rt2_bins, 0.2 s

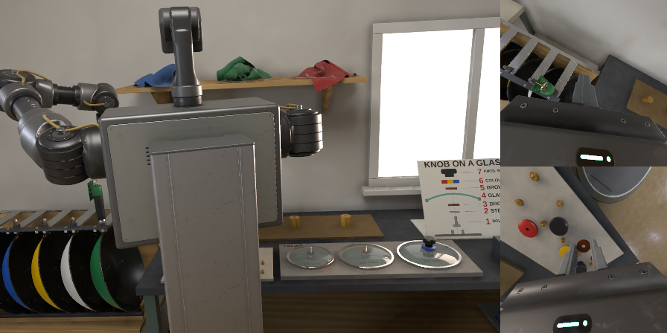R 385 -30 893, 0 0 -100, -69 73 0, 25. L 632 202 1168, 70 1 -71, 1 -100 0, 0. Base. Camera -861 87 1497, 94 -22 -26, -24 -97 -5

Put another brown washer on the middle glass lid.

0 124 101 138 128 128 128 206 128 128 128 128 128 128 254 128 128 128
